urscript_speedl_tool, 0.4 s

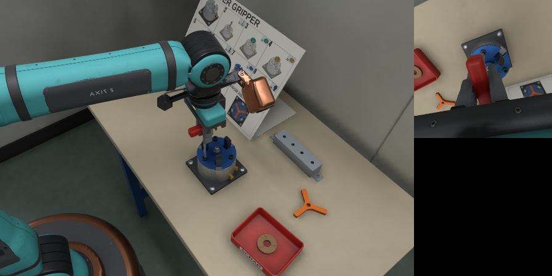R -4 659 526, 1 100 -1, -47 1 88, 17. Camera 840, 0 79 62, 100 0 0

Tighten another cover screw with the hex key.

speedl(in_tool([0.000, 0.000, 0.001, 0.01, -0.01, -2.01]), a=5)
rq_move(255)
